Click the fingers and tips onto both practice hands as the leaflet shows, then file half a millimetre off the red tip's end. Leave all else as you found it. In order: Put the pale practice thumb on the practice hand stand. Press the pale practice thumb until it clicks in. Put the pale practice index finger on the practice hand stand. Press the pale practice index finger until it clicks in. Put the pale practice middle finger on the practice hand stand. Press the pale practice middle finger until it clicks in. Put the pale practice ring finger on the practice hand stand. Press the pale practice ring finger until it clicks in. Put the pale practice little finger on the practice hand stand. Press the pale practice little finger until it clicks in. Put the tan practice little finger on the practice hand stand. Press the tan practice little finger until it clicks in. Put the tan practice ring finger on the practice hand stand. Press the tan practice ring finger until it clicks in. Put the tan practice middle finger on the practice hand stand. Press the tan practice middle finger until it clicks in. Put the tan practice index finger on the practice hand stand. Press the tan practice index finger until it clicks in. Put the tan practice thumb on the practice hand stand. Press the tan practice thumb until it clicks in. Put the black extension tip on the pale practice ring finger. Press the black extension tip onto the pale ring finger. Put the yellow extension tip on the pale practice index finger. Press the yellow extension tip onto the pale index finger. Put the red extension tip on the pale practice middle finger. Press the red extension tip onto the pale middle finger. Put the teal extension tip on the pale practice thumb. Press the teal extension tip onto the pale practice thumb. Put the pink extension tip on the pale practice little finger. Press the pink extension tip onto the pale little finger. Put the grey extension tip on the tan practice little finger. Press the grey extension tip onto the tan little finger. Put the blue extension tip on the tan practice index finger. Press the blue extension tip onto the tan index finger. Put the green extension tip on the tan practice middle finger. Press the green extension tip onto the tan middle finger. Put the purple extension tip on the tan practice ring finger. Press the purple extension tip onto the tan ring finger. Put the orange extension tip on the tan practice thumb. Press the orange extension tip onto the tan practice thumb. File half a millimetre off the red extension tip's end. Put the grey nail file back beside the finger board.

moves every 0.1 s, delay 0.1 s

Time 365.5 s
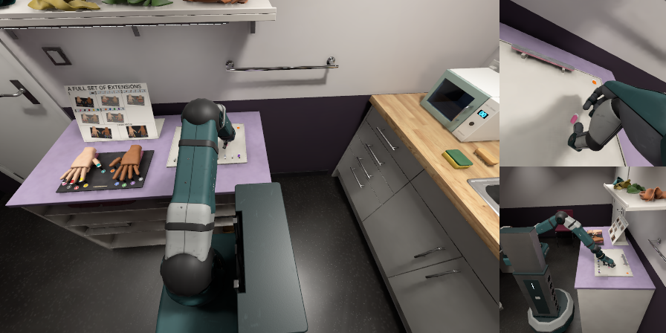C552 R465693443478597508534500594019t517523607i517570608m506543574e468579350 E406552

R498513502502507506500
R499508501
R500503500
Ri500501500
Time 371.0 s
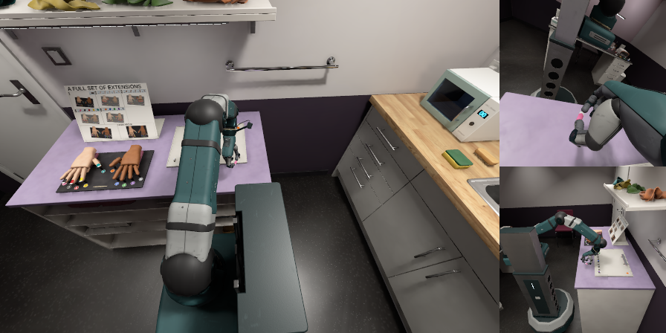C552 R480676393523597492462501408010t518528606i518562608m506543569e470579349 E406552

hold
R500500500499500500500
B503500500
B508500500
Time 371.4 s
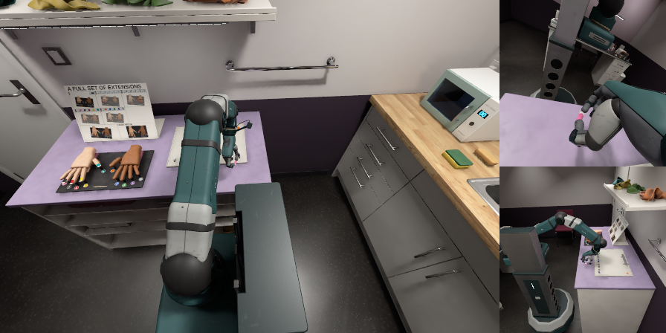C552 R479676393523597491462500408010t518528606i518562608m506543569e469579350 E406552

R499500500 B514500500
B519500501
B525500501
B531500501
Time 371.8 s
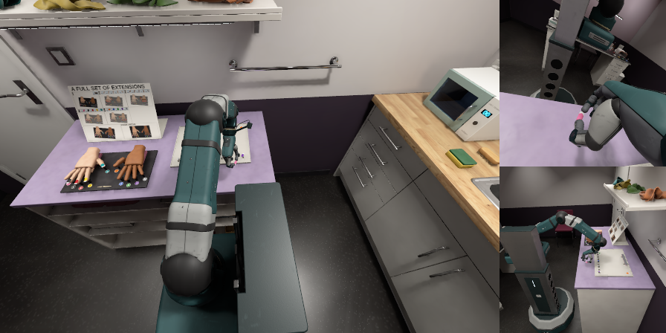C552 R479676393523597491462500408010t518528606i518562608m506543569e471579350 E406552

B536500501
B541500502
B546500501
B550500501
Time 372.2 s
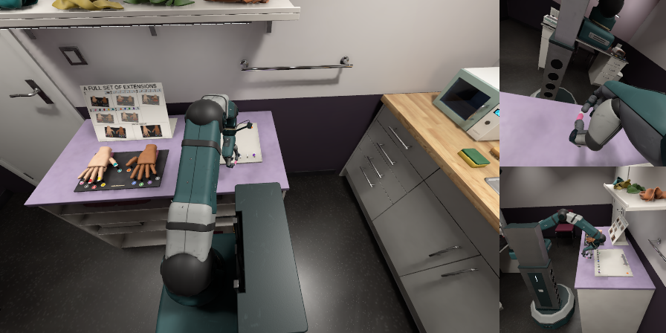C552 R479676393523597491462500408010t518528606i518562608m506543569e472579350 E406552

B554500501
B558500501
B562500500
B565500500
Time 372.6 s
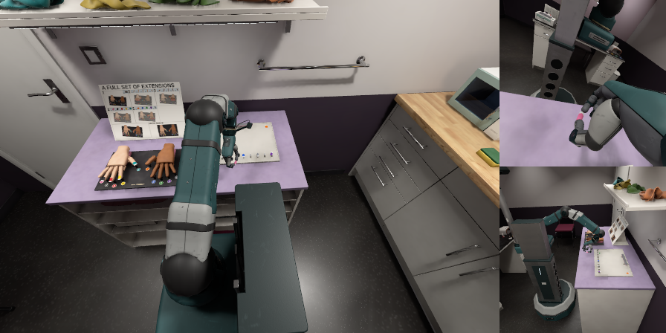C552 R479676393523597491462500408010t518528606i518562608m506543569e473579350 E406552

B568500500
B570500500
B572500500
B573500500
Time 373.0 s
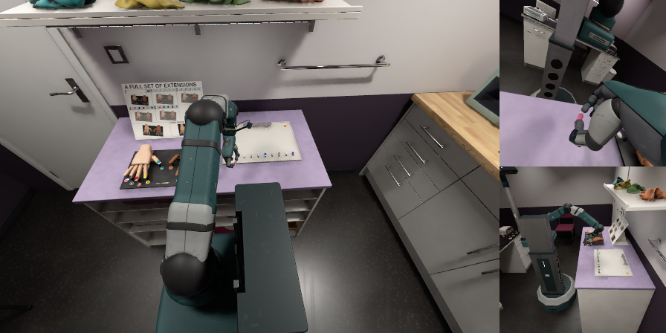C552 R480676393523597491462501408010t518528606i518562608m506543569e473579350 E406552

B574500500
B574500500
B574500501
B574500501
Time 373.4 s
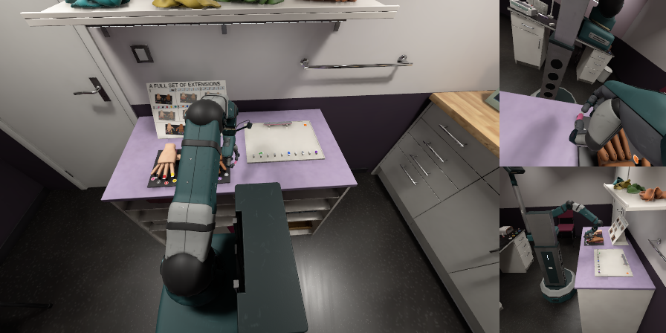C552 R480676393523597491462501408010t518528606i518562608m506543569e470579350 E406552

B573500500
B572500500
B570500500
B568500500
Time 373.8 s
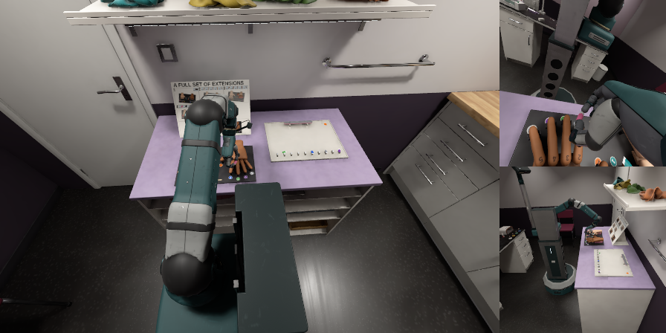C552 R480676393523597491462501408010t518528606i518562608m506543569e473579350 E406552

B566500500
B562500500
B559500500
B555500501
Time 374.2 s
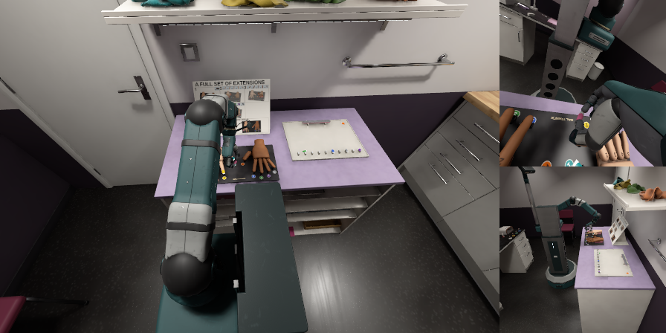C552 R480676393523597491462501408010t518528606i518562608m506543569e473579350 E406552

B551500501
B547500500
B542500500
B537500500
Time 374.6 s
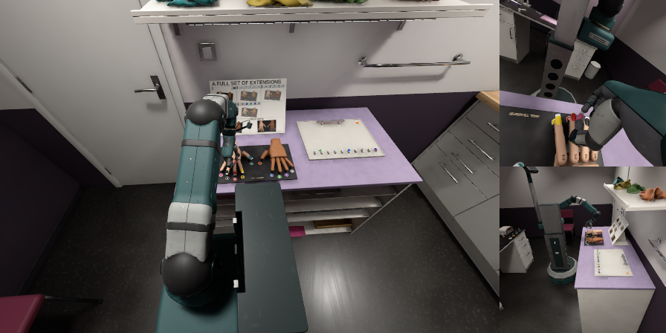C552 R480676393523597491462501408010t518528606i518562608m506543569e472579350 E406552

B532500500
B527500500
B521500500
B515500500
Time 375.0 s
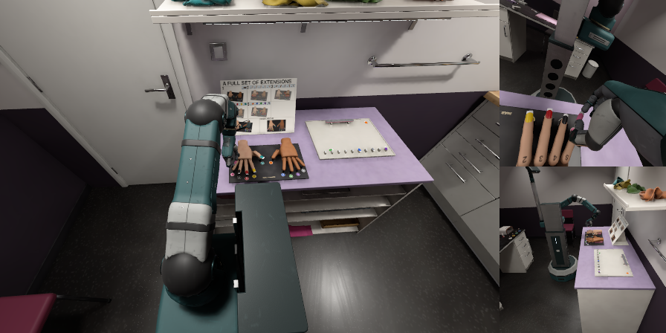C552 R480676393523597491462501408010t518528606i518562608m506543569e471579350 E406552

B509500500
hold
hold
hold
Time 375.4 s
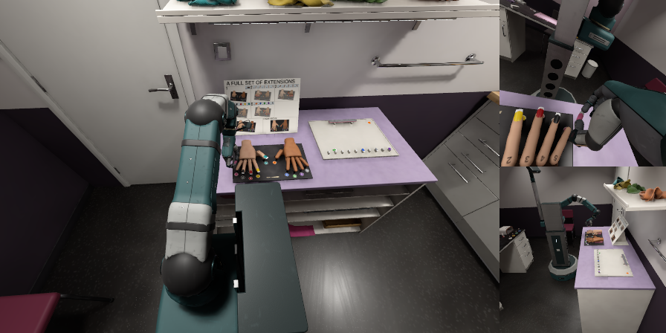C552 R479676393523597491462501408010t518528606i518562608m506543569e469579350 E406552

R503505502 B500500500
R506512504500500501500
R509518505500501501500
R509521506501501501500
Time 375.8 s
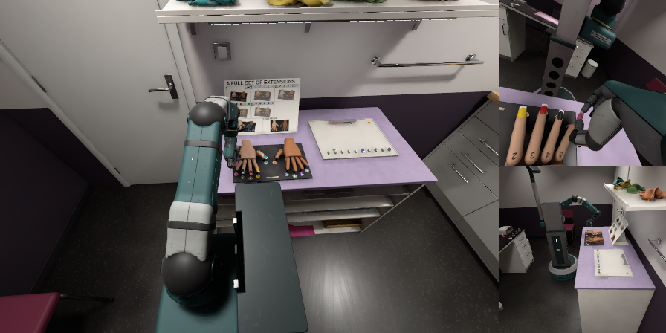C552 R481679394522597491461500408010t518528606i518562608m506543569e470581351 E406552

R506517504
R502510502
R500505500
hold
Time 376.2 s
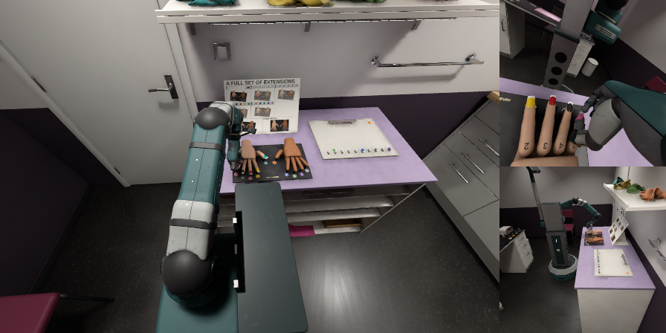C552 R483686395521597491461500408010t518528606i518562608m506543569e472587353 E406552

R500500500
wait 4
R498500499t499500499
R497501498500499500500i500499499
R495502497500498501500
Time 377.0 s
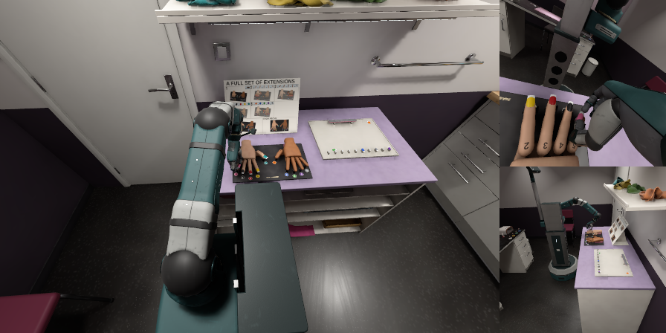C552 R483686395522597491461501408010t517528606i518562608m506543569e472587353 E406552

R494503497500498501500i500499500m500500501
R495502497500498500500
R496501498
R498501499500499500500
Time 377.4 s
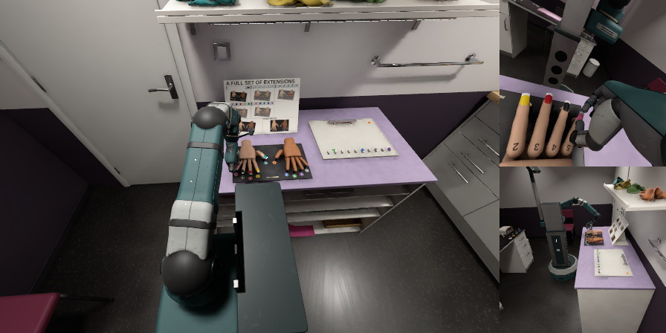C552 R481687394521597492463500407010t517528606i518562608m506543570e471586353 E406552

hold
hold
Rm500500501
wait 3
R501500499
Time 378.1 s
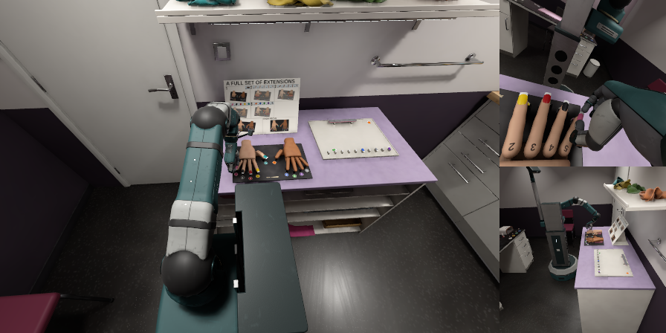C552 R480687394521598492464500407010t517528606i518562608m506543571e470586353 E406552

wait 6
R500500500500500500500
hold
hold
hold
Ri500499500
Rt500498500i500502500
Rt499495502i499505500
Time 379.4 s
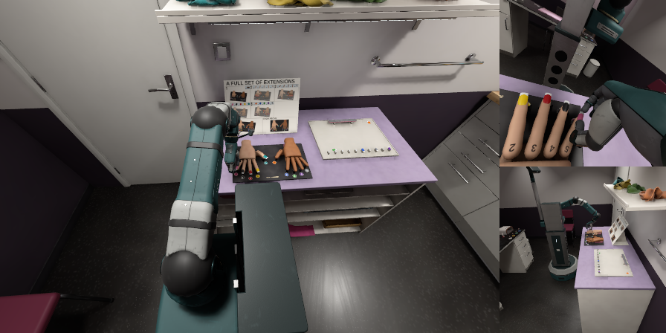C552 R481687394521598492464500407010t517528606i518562608m506543571e471586353 E406552

Rt499496500i499507499
Rt500499500m500500502
hold
Ri500501500m500500502
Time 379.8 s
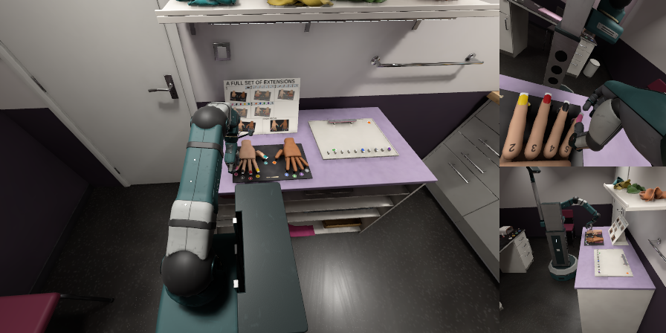C552 R481687394521598492464500407017t516524606i517568607m506543572e471586353 E406552

hold
Rm500500501
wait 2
R500497500
R500495500
R499491501
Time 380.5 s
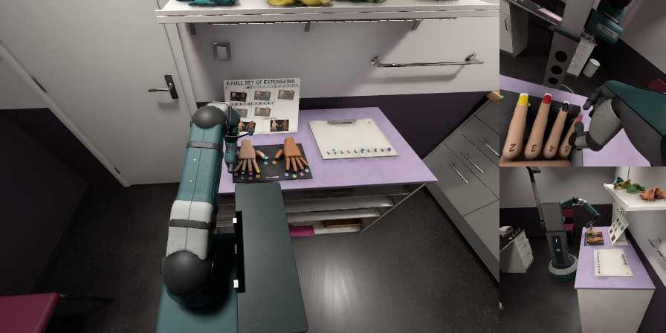C552 R481686394521598492464500407017t517525606i517569607m506543574e471586353 E406552

R498488503
R497488505500499500500
R497492505
R498496503
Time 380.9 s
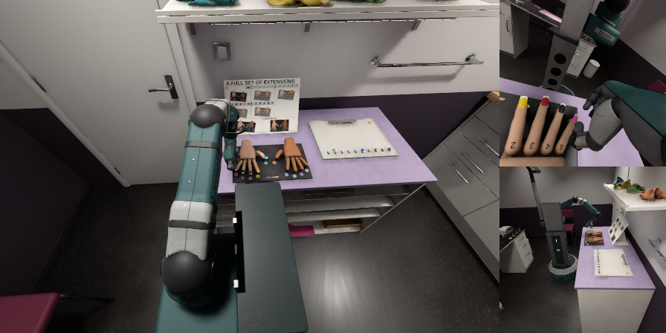C552 R480682395521598492465500406017t517525606i517569607m506543574e470584352 E406552

hold
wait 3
R500501496498499501500
R500503491496499502500
R500507487493498502500
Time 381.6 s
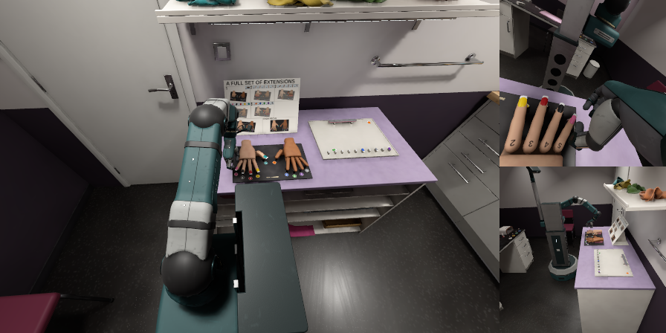C552 R479682395520598491466498406017t517525606i517569607m506543574e470585352 E406552

R499510484491498503500
R499512486493498502500
R499513491495499502500
R500512496
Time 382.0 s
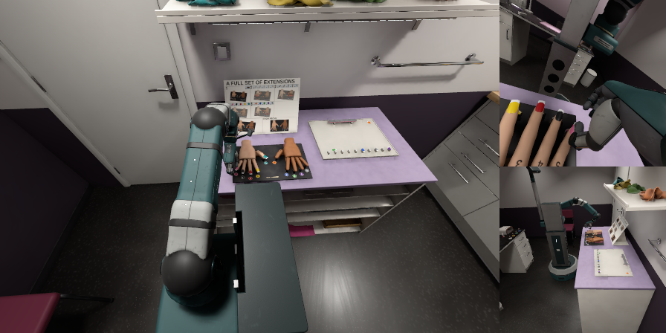C552 R479685389517597482468488406017t517525606i517569607m506543574e470588354 E406552

R500511499
R500513499
R501516498t500499502
R501517498t499499503
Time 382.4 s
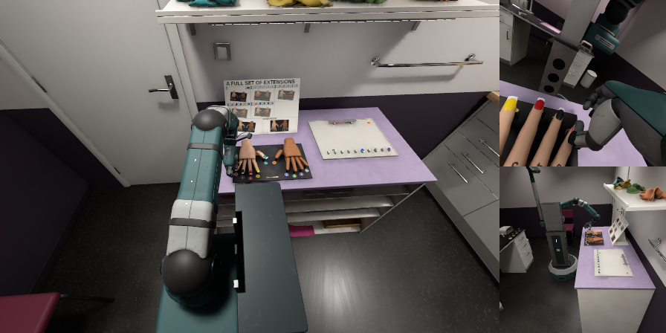C552 R479688389517597482469488406016t518526604i517569607m506543574e470589355 E406552

R502518498t498498503
Rt496498504
R505515497t495497504
R505508497t493497504
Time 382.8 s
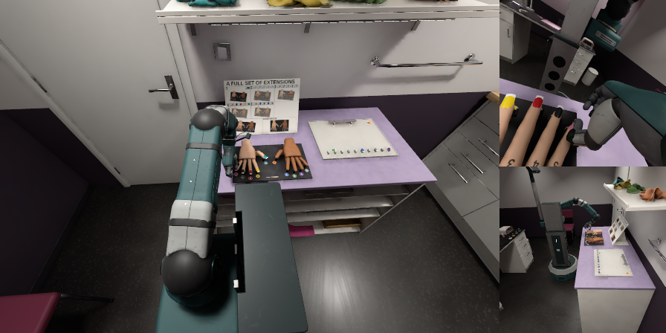C552 R478688390518597484468491406015t521526605i517569607m506543574e469588355 E406552

R505500497t493497504
R504492498t493497504
R502485499t494497503
R501481499t499499500
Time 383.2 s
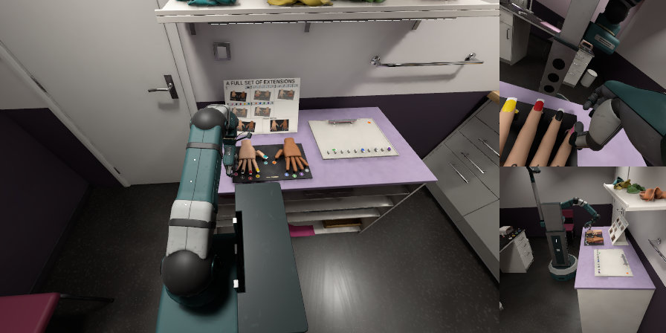C552 R479686388517597482469488406017t515524608i517569607m506543574e470588354 E406552

R501481499t503501498
R501489500
R500496500t503501498
hold
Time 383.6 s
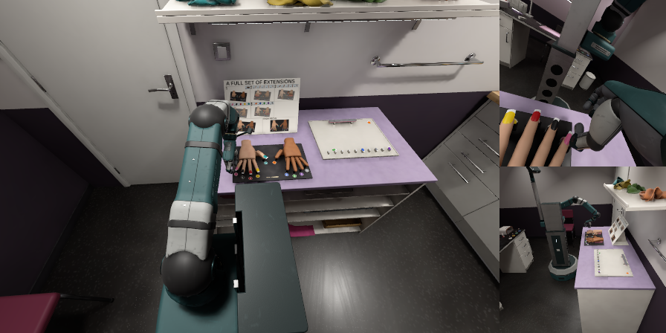C552 R479680388517597480469486406018t515524607i517569607m506543574e470584352 E406552

hold
R500500503503504495500t500499500i500501500
R499500508506509490500
R498499513511516483500
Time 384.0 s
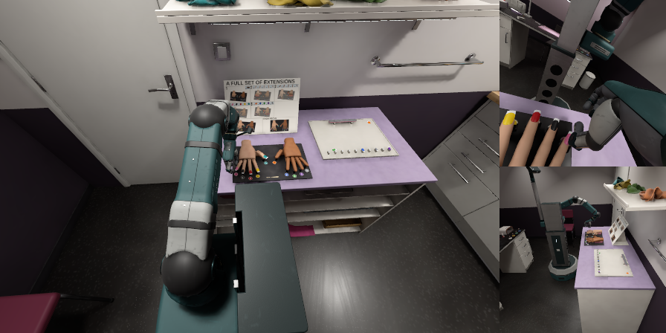C552 R479680388519596481466488407017t517524606i517569607m506543574e470584352 E406552

R498499517516523478500
R498499518518529477500
R499499517519532478500
R500499515520535481500
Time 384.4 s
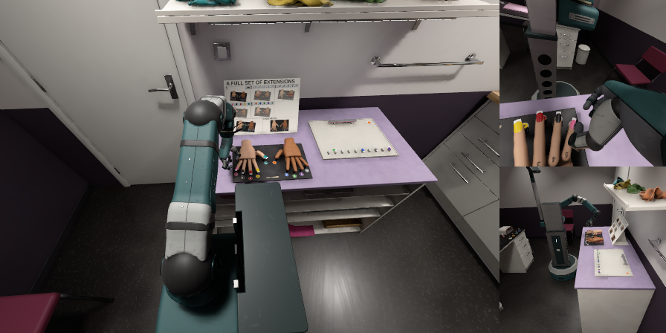C552 R479679395542590490439520423018t517524606i517570607m506543574e468579350 E406552

R500499513520537483500
R501498512520539486500
R501498511521539489500
R501498510521540492500
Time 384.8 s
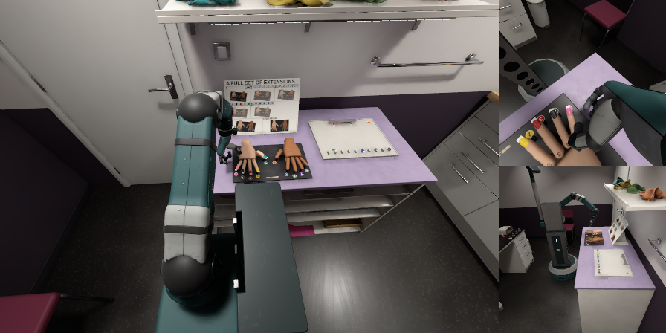C552 R479678401559580486420555475018t517524606i517570607m506543574e467572346 E406552

R501498510521541495500
R501499511521542498500
R501499511521542501500
R500498510521541504500
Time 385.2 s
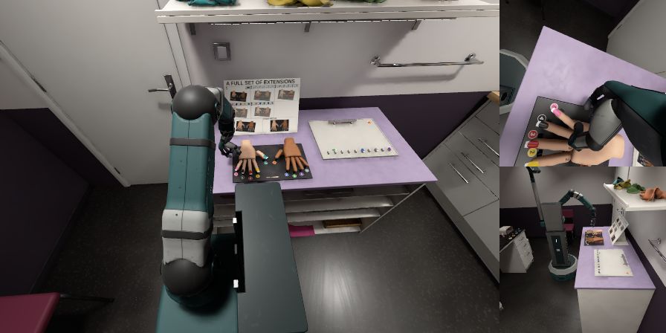C552 R479678406553581476430558541018t517524606i517570607m506543574e468564340 E406552

R499498509522541507500
R499499511522540510500
R499499513521538512500
R498499517520534514500
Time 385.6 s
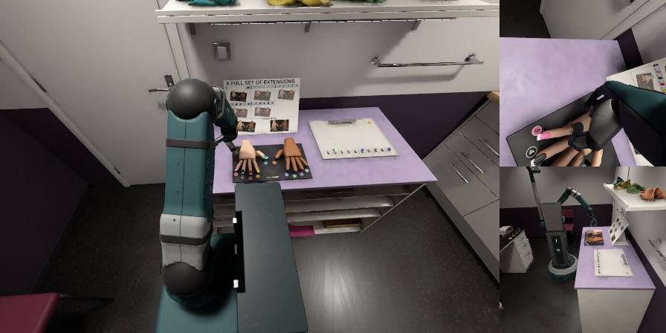C552 R478677411529593477467532589018t517523606i517570607m506543574e470558334 E406552

R497498520519529514500
R498499517514521511500
R499500512509513508500
R499500506505506504500
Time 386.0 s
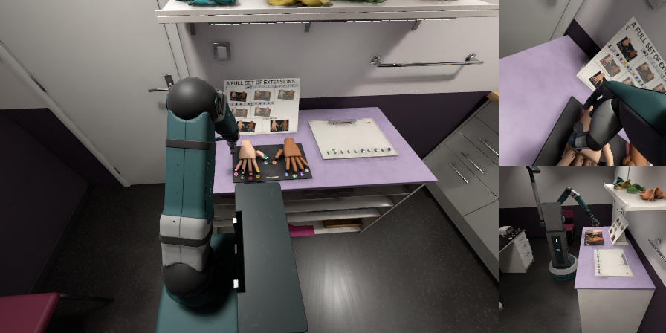C552 R476677419504600496505504600018t517523606i517570607m506543574e470558333 E406552

R499500502
hold
hold
hold
B497500500
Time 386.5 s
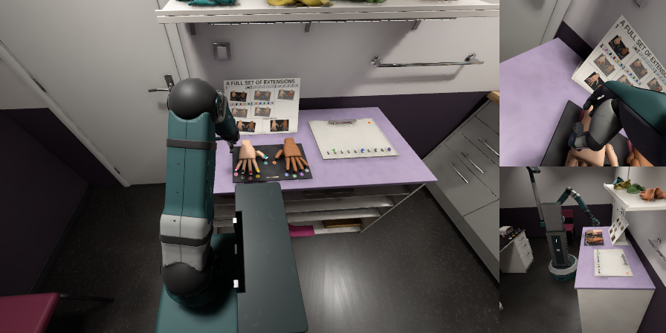C552 R476677421500600500511500599018t517523606i517570607m506543574e470558334 E406552

B492500500
B486500500
B479500500
B473500500
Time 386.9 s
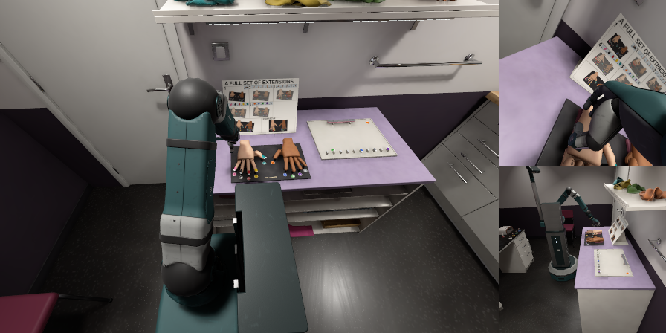C552 R476677421500600500510500599018t517523606i517570607m506543574e471558334 E406552

B468500499
B463500499
B457500499
B452500500
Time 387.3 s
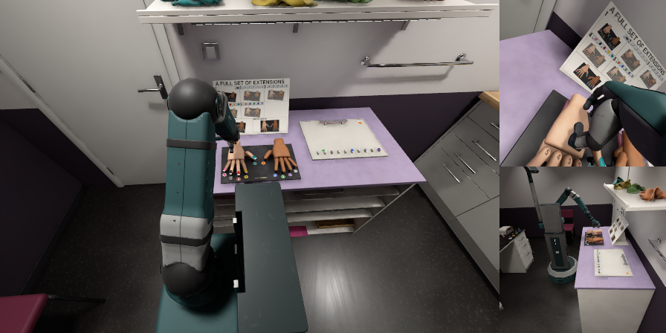C552 R476677421500600500510500599018t517523606i517570607m506543574e471558334 E406552

B447500500
B444500499
B440500499
B436500499
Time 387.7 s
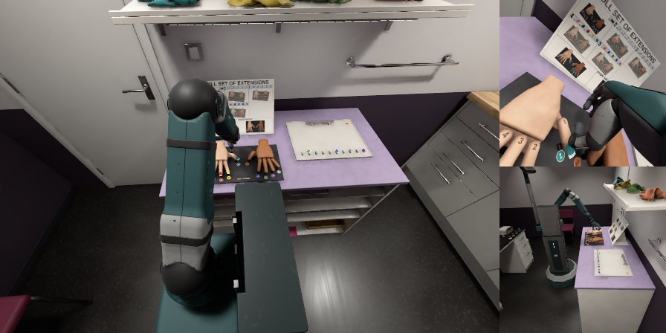C552 R476677421500600500510500599018t517523606i517570607m506543574e474558334 E406552

B433500500
B431500499
B429500499
B428500499
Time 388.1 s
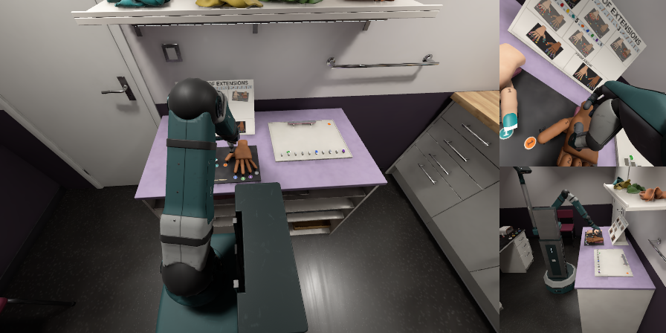C552 R476677421500600500510500599018t517523606i517570607m506543574e470558334 E406552

B426500499
B426500499
B426500499
B427500500
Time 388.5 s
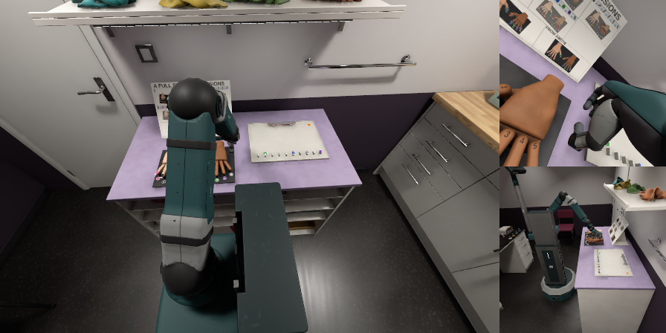C552 R476677421500600500510500599018t517523606i517570607m506543574e474558334 E406552

B427500500
B429500499
B430500499
B433500499
